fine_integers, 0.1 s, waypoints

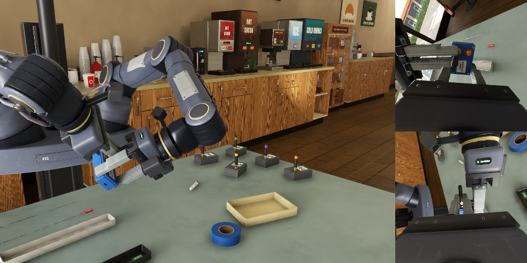R 562 12 174, -39 61 -69, 83 -10 -55, 8. L 577 -8 126, -40 -79 -47, -29 60 -75, 44. Camera 1191 -183 386, -82 52 -26, 53 85 0
56195,1156,17362,-18772,-13842,-679,762,57727,-769,12590,947,-23270,12183,4394

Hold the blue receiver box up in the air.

56131,1012,17331,-18776,-13837,-667,44,57741,-691,12626,942,-23292,12168,3411
